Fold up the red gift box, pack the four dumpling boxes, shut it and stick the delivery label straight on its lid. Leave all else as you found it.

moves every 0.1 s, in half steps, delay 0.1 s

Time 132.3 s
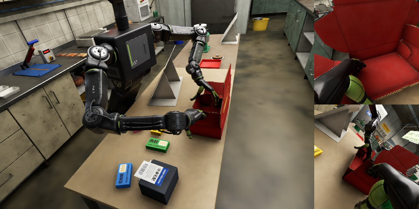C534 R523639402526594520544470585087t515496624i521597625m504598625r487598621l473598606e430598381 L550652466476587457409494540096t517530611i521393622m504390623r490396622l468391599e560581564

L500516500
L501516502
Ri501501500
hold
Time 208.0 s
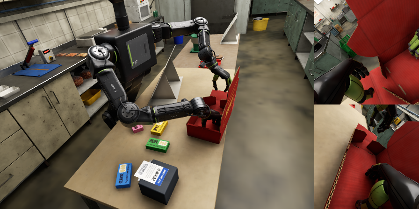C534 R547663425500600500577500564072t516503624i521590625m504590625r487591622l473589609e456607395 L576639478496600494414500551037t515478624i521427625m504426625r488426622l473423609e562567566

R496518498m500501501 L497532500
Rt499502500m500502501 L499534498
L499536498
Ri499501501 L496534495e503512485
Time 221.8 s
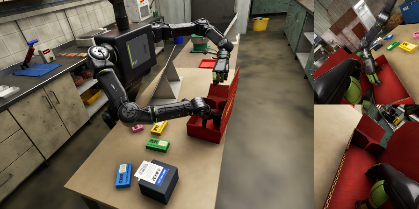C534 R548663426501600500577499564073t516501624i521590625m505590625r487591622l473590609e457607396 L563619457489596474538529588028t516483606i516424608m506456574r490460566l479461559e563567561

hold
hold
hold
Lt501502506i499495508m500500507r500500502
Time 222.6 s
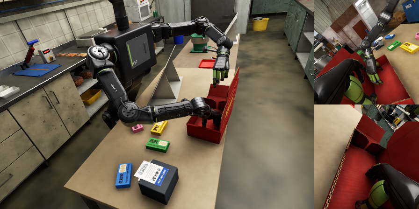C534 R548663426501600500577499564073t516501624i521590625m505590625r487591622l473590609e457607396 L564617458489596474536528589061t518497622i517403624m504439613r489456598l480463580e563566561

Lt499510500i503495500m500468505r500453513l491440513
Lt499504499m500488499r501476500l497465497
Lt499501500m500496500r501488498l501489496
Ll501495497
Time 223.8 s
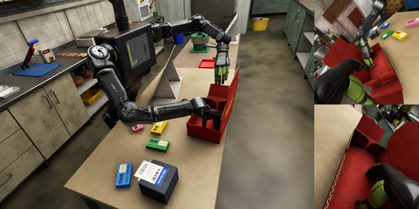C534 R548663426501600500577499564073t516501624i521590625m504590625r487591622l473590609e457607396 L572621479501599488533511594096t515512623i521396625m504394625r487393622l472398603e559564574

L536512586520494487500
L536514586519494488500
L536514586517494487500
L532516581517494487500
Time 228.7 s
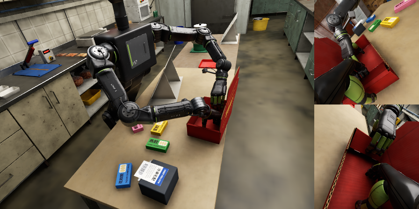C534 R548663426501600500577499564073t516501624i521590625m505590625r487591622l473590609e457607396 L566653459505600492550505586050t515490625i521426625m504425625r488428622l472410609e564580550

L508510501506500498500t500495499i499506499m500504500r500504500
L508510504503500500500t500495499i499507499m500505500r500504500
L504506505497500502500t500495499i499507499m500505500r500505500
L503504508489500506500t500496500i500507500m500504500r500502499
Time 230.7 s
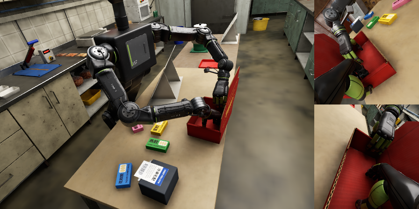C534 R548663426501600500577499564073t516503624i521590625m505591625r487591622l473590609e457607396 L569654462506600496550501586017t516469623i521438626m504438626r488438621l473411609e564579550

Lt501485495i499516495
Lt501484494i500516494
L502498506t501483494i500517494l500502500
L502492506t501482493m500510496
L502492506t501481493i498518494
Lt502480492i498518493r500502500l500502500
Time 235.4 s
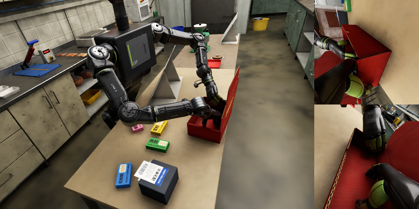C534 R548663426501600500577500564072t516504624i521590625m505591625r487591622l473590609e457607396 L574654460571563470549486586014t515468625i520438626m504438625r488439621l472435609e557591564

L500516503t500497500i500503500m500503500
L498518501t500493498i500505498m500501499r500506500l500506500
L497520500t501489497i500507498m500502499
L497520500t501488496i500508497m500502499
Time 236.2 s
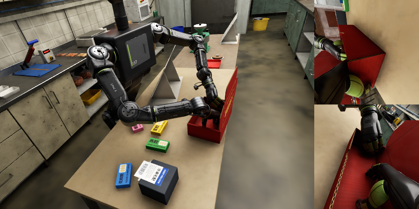C534 R548662426501600500577499564072t516504624i521590625m504592625r487591622l473590609e457607396 L574659460570565470549487586006t513465624i521444625m504443624r487446622l472444609e556594563

Lt503492498i500503499m500499501
L502530503t503493498i500502499
L502528503
Lt503493499i500501500
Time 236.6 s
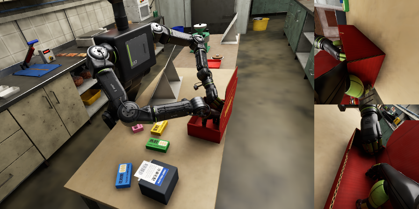C534 R548662426501600500577499564072t516504624i521590625m504592625r487591622l473590609e457607396 L574659460569566471549487586008t513466624i521444625m504442625r487447621l472444609e556593562

Lt503493499
hold
Lt502494499i499500500m500499500
Lt502495499
R494514495 Lt502496499i500499500
R494482495t499498500i500502500m500499500r500502500l500504499 L502520503t502497499m500499500
R494444495t500495500i500504500m500502500r500504500l500506498e496474478 L502514503r500499500
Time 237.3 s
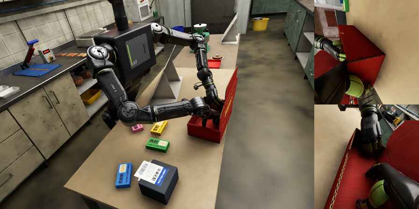C534 R548662426501600500577500564071t515505624i521590625m504592625r487591622l473590609e457607396 L574660460569567471549487586009t513467625i520444625m504441625r487447621l472444609e557593562

R499414498t500494500i500505500m500504500r500505500l499506498e499462473 L500510503
R496410501t500495500i500504500m500504500 L500506503t502495499i500501500
R483414498500498500500l500502499 L500506503t501493498i500502499m500501500
R466424491500494500500m500501500 Lt501492498
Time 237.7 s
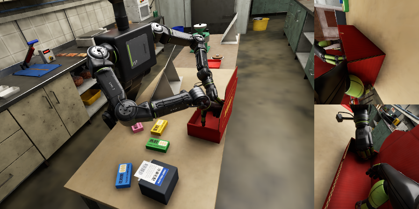C534 R547648425500600500577500564081t515499625i521595625m504595625r487596622l472596607e457601391 L574659460569566471550486586010t514467625i521443625m504440625r487446621l472444609e557593563

R434458480500488500500
R409488474501482502500
R397504471501478502500 Lr500501500
R396506469501478502500
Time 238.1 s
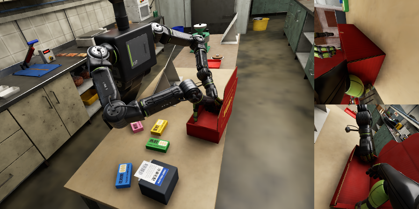C534 R537638422501600500572500569083t515498624i521596625m504596625r487596622l472597606e446597384 L574659460569566471549486586008t515465624i521443625m504441625r487446621l472444609e556593563

R396504469500480500500
R397502471500480500500 Lt500495499
R397504471500480503500
R397506471500478503500e416472489
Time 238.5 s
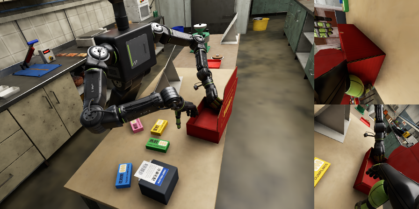C534 R512639415501600500559499580083t515498624i521596625m504596625r487596622l472597606e426596379 L574659460570566470549486586008t515465624i521443625m504441625r487446622l472444609e556593563

R399510469501478502500e414468493
R400512471501480502500 Lt500495499
R400514471501480502500 Lt500496499
R407516473498482501500 Li500501500
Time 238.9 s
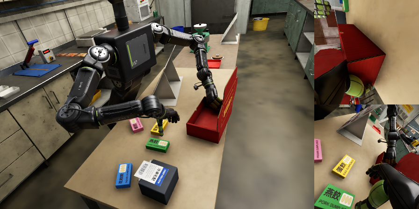C534 R490640408501600500546500589083t515498624i521596625m504596625r487596622l472597606e407589378 L574659460569566470550486586008t515465625i521443625m504441625r487446622l472444609e556593563

R442510484498488501500 Lt500497499
R479502496 Lm500499500
L500508503i500501500
Lt500498499
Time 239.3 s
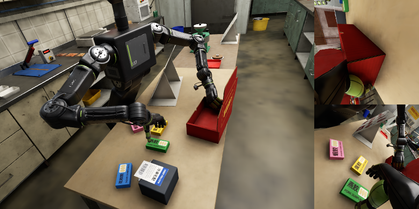C534 R476643404501600500538500593083t515498624i521596625m504596625r487596622l472597606e397584379 L574659460570565470550486586009t515466625i521443625m504441625r487446622l472444609e556593563

Lt500497499
Lt500496499
R501498502 Lt500494499i499502499m500501500
Lt500493498i499503499r500501499
hold
Lt500495499
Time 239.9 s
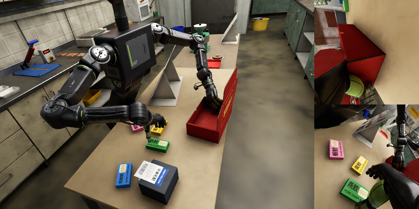C534 R477643404500600500538500593083t515498624i521596625m504596625r487596622l472597606e397584379 L574659460569566470550486586008t515465624i521443625m504441625r487446621l472444609e556593563

Li500502500
Lt500496499
R501518502t500511500i500487500m500488500r500489500l500493503 Lt500497499i500501500
R504550499 Li500500499m500499500
R504568499t500511500i500488500m500488500r500489500l500492503 Lt500498499
R503568500t500510500i500495500m500494500r500490500l500489501 Lr501500500
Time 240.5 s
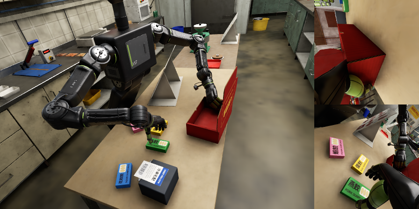C534 R477648404500600500538500593066t515505625i521586625m504587625r487588622l472592608e398586379 L574659460569565470550486586009t515466624i521443625m504441625r487446621l472444609e556593563

R501558502t500508500i500495500m500495500r500495500l500489500 Lt500496499i500502500
R500544503t500503500i500495500m500495500r500495500l500497499 Lt501491498i500503500m500501500
R500526503t500500499i500499500m500499500r500496500l500496500 Lt501488496i500505498m500502499
R498512501t501509499i500497499r500499499 Lt501489497
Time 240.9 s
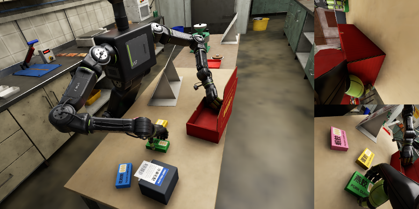C534 R478660404500600500538500593055t515511625i521581625m504581626r487580622l472581609e400592381 L574659460570565470550486586009t515465624i521443625m504441625r488446621l472444609e556593563

Rt501512499r500499499 Lt501492498i500503499
Rt501514499i500495499m500497499l500497500 Lt500494498
Rt501514499i500493500m500496499l500501500
Rt500514499i500492500m500495499
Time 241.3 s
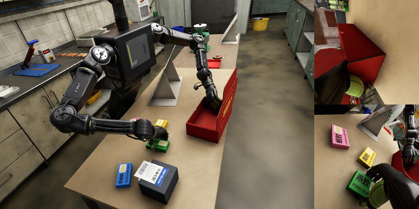C534 R477662404500600500538500593054t515512624i521581625m504581625r487580621l472578609e400592381 L574659460570565470549486586007t515464624i521443625m504442624r488445621l472444609e556594563

Rt500515499l501500500 Lt500495499m500499501
Rt500517498i500491499l500501500 Li500503499
Rt501518498
Li500502499
Rt501520497i500490499m500494499r500497500 Lt500496499
Rt501521497i500489499 Lt500497499i500501500
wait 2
R501492502 Lt500497499
R501482502
R500466500
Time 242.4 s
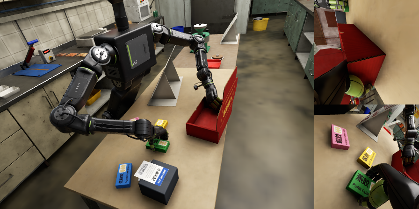C534 R477662404500600500538500593053t515512624i521580625m504580625r487580622l473580609e400592381 L574659460570565470550486586008t515465624i521443626m504441625r488446621l472444609e556594563

R498452501
R500430503
R501412502500502500500 Lt501496499i500502499
R512410506500504500500e500468490
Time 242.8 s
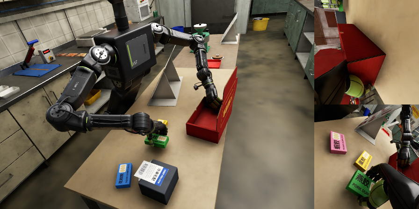C534 R477652404500600500538500593053t515512624i521580625m504580625r487580622l473580609e399588380 L574659460570565470550486586008t515466624i521443625m504441625r488446621l472444609e556594563

R522422509500508500500e510476490
R530448513503518500500 Lt500495499
R535472513503530500500 Lt500494499i499503499
R541486514500536500500
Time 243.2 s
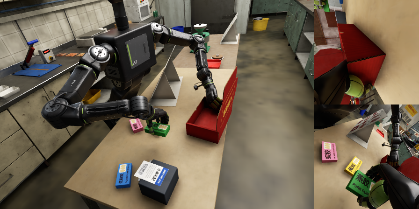C534 R482636405500600500545500589053t515512624i521580625m504580625r487580622l473580609e400583378 L574659460570565470550486586008t515465624i521443625m504441625r488446621l472444609e556593563

R545492516499538498500
R549496518500538500500 Lt500496499
R552496518500536500500 Lt500497499i500502500
R551496517499536498500 Lt500498499i500501500r499500500
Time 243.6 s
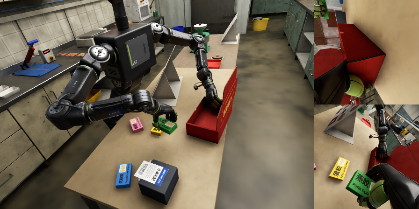C534 R491634408500600500568500574053t515512624i521580625m504580625r487580622l473580609e404586378 L574659460570565470550486586008t515465625i520443625m504441625r488446621l472444609e556593563

R549498518499538498500 Lm500499500
R549498518502538499500 Lt500498499
R551496517502536499500
R551496517499536498500 Lt500496499i500502499
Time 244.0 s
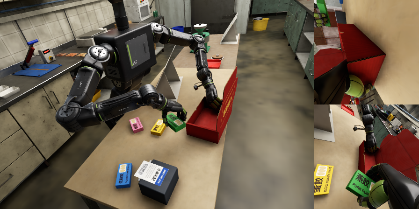C534 R502634412500600500585500552053t515512624i521580625m504580625r487580622l473580609e411590378 L574659460570565470550486586009t515466624i521443625m504441625r487445621l472444609e556593563

R549496518499538498500 Lt500493499i500503499m500501500
R549496518500538500500 Lt500492498i500504498m500502499r501501500
R549496518500536500500 Lt500492498
R551496517500536500500 Lt500494498i500503499
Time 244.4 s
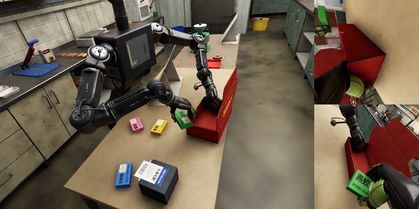C534 R514634415500600500596500527053t515512624i521580625m504580625r487580622l473580609e421595379 L574659460570565470550486586008t515465624i521443625m504441625r487445622l472444609e556593563

R551498517499538498500
R549498518499538498500e562520518 Lm500499500
R549496518500536500500 Lt500495499
R551496517502536499500
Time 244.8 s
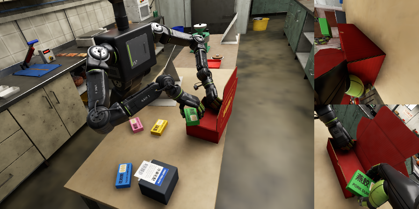C534 R525634419500600500600500499053t515512624i521580625m504580625r487580622l473580609e434600383 L574659460570565470550486586007t515465624i521443625m504442624r488446622l472444609e556594563

R549496518502536499500
R548498516500536500500
R549498518499538498500
R549498518499538498500
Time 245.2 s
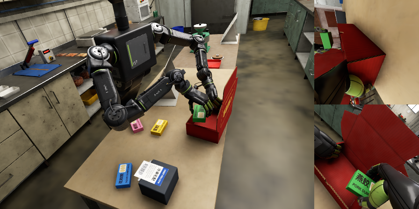C534 R534634422500600501597500475053t515512624i521580625m504580625r487580622l473580609e449604389 L574659460570565470550486586008t515465624i521443625m504441624r488446622l472444609e556594563

R545496516500534500500t500521497i499489499r501497500
R527496509500520500500 Lt500496499m500500501
hold
hold
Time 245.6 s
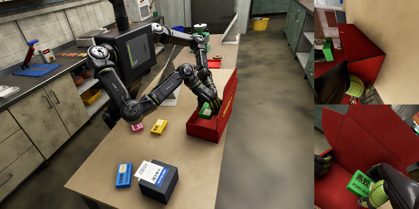C534 R545633425500600501587500451053t515512624i521580625m504580625r488580622l473580609e461605397 L574659460570565470550486586008t515465624i521443625m504441624r488446622l472444609e556594563

Li500502499
Lt500497499
Lt500498499i500501500
hold
R497498500 Li500502500r499500500
Lt501496499i500503499
Lt501495499
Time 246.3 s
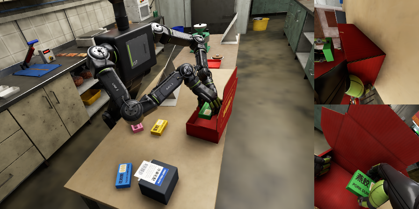C534 R545634425500600500587500450053t515512624i520580625m504580625r488580622l473580609e460606397 L574659460570565470550486586009t515465624i521443625m504441625r487445622l472444609e556594563

Lr500501500
hold
R497510500500502500500 Lt500496499
R494532499500504500500
R493554500500504500500
R496566501e483522508 Lt500497499i500502499
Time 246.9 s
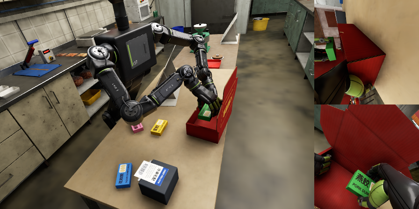C534 R544637425500600500586500449053t515512624i520580625m504580625r488580622l473580609e459607397 L574659460570565470550486586008t515465624i521443625m504441625r487446622l472444609e556594563

R500570500e484520509
R499572498e486522511
R498562501 Lt500495499i500503499
R497546500 Lt500494498
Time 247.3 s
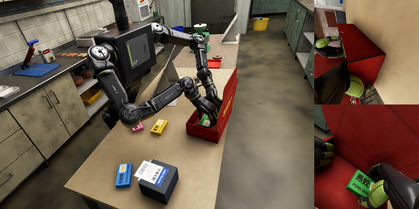C534 R544652425500600501586500448053t515512624i520580625m504580625r488580622l473580609e456612400 L574659460570565470550486586008t515465624i521443625m504441625r487446622l472444609e556594563

R498532501 Lt500493498i500504499m500501499r501501499
R500522500
R500510500 Lt500494499r500502499
R498502501t499521497 Lr500501500
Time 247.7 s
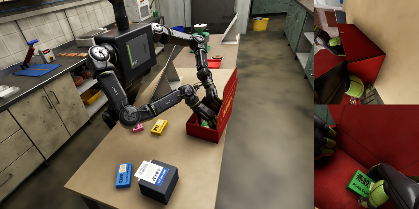C534 R544661425500600501586500448053t515512624i520580625m504580625r488580622l473580609e454615401 L574659460570565470549486586007t515465624i521443625m504442624r488446622l472444609e556594563

hold
Lt500495498i499503499
Lt500496499m500499501
R499500498t500511499i500494499m500497499r500498500 Lt500498499i500502499
Rt501500500i500500501m500499500r500499500 Lt500497499
Rt500498500i500502500m500502500r500502500l500502500
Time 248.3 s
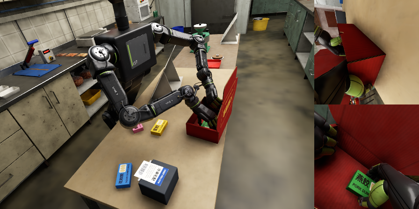C534 R544661425500600501586500448054t515512624i520581625m504581625r488581622l473580609e454615402 L574659460570565470550486586008t515465624i521443625m504441625r488446622l472444609e556594563

Rt500496500i500504500m500504500r500505500l500505500 Lt500496499
Rt500491500i500510500m500511500r500510500l500511499 Lt500494499i499504499
Rt500491500i500509500m500509500r500509500 Lm500501499
Rt500495500l500506499 Lr500502499
Ri500501500m500501500l500502499 Li500503499
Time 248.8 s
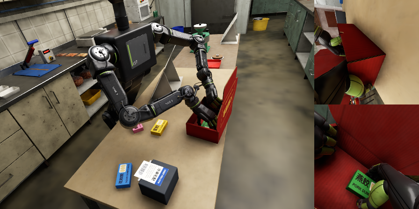C534 R544662425500600500586500448071t515504624i520590626m504590625r488589622l472590609e454615402 L574659460570565470550486586008t515465624i521443625m504441625r488446622l472444609e556594563

Lt500496498i500502499m500499500r500501499
Lt500497499r500501500
R498490501 Lt500498500i500501500m500499501
R498476501 Lt500495499i500503499
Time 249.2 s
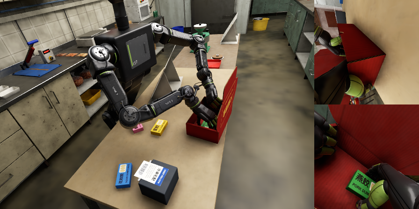C534 R544662425500600500586500448073t515502624i520591626m504591625r488591622l473589609e454615402 L574659460570565470550486586008t515465624i521443625m504441624r487446622l472444609e556594563

R499452498 Lt501492498i500505499m500501500
R497426500 Lt501494498i500504499
R498408501e521466481 Lt500496499i500502500
R498402501e527460482 Lt500497499m500499500
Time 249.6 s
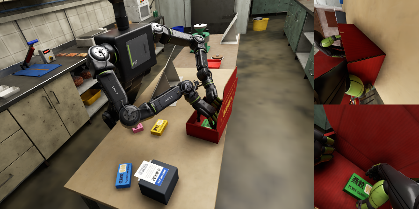C534 R544652425501600500586500448073t515502624i520591626m504591625r488591622l473589609e456613400 L574659460570565470550486586007t515465624i521443625m504442625r487446622l472444609e556594563

R497424500 Lt500498499i500501499
R498464501 Li500501499
Lt500498499
Lt500495499i500503499
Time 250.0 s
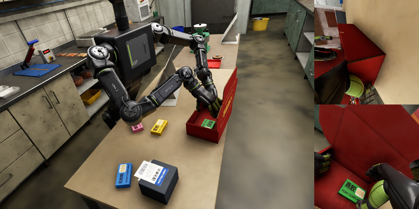C534 R544637425500600500586500448073t515502624i520591626m504591625r488591622l473589609e459607397 L574659460570565470550486586009t515465624i521443625m504441625r487446622l472444609e556594563

Lt501491498i500505499m500502500
R477500487500498500500t500495500i501505500m500505500r500505500l499507498 Lt501489497i499506498
R440502465500492500500
R413502448500486500500l499507498 Lt500493498i500504499
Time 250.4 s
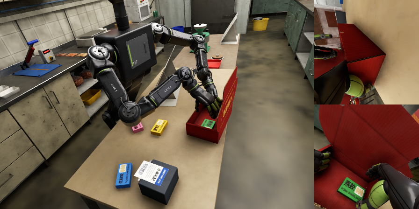C534 R541637423500600500586500450078t515500624i521593626m504593626r488594622l473591608e458607396 L574659460570565470550486586006t515464624i521443625m504442625r487446622l472444609e556594563

R403502443500484500500l499505498 Lt500495499i500503499m500499500
R403504446500486500500e385476452 Lt500496499i500502499
R406504446500486500500 Lt500497499
R409504444500486500500 Lt500498499i500501499m500499500
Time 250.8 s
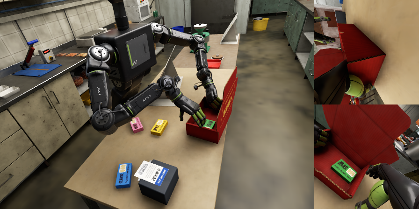C534 R520638411501600500591499459083t515497624i521595626m504596625r488596622l472597606e434605385 L574659460570565470550486586008t515465624i521443625m504442625r487446622l472444609e556594563

R409502441498486501500
R409500441498484501500 Lt500496499i500502500
R411500440501484502500 Lt500492498i500504499m500501500
R411500440501486502500 Lt501489497i500506498
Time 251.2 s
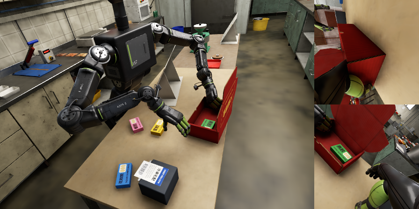C534 R501639398501600500596499470083t515497624i521595626m504596625r488596622l472597606e408594380 L574659460570565470550486586008t515465624i521443625m504441625r487446622l472444609e556593563

R411500440500486500500 Lt501490497i500505498
R409500441500486500500 Lt500492498
R408502445501486502500 Lt500493498i499503499
R407506448501484502500 Lt500494498
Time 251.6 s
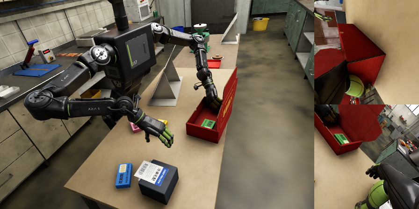C534 R481639385500600500598500481083t515497624i521596626m504596625r488596622l472597606e385575382 L574659460570565470550486586007t515465624i521443625m504442625r487446622l472444609e556593563

R406506453500484500500 Lt500495499i500502500
R409506456500486500500 Lm500499500
R414506460500488500500 Lt500496499
R416508463500488500500e473464528
